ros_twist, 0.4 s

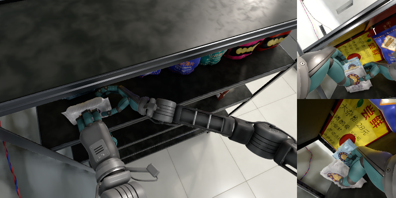R 695 191 1281, 15 97 -18, 99 -14 4, 63, tips 15 8 124, 21 86 125, 4 86 125, -12 86 121. L 585 220 1378, 63 -11 -77, -78 -12 -61, 60, tips 15 -9 125, 21 -84 126, 4 -84 126, -13 -84 122. Base. Camera 394 205 1861, 37 -26 -89, -49 -87 5

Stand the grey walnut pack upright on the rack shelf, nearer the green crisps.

right_twist: {linear: {x: -0.121, y: -0.160, z: 0.037}, angular: {x: -0.30, y: 0.08, z: 0.00}}
right_gripper: {position: 0.064}
right_thumb: {thumb_x: 0.000, thumb_y: 0.000, thumb_z: 0.000}
right_index: {index_x: 0.000, index_y: 0.000, index_z: 0.000}
right_middle: {middle_x: 0.000, middle_y: 0.000, middle_z: 0.000}
right_ring: {ring_x: 0.000, ring_y: 0.000, ring_z: 0.000}
left_twist: {linear: {x: 0.000, y: 0.000, z: 0.000}, angular: {x: 0.00, y: 0.00, z: 0.00}}
left_gripper: {position: 0.060}
left_thumb: {thumb_x: 0.000, thumb_y: 0.000, thumb_z: 0.000}
left_index: {index_x: 0.000, index_y: 0.000, index_z: 0.000}
left_middle: {middle_x: 0.000, middle_y: 0.000, middle_z: 0.000}
left_ring: {ring_x: 0.000, ring_y: 0.000, ring_z: 0.000}
cmd_vel: {linear: {x: 0.000, y: 0.000}, angular: {z: 0.000}}
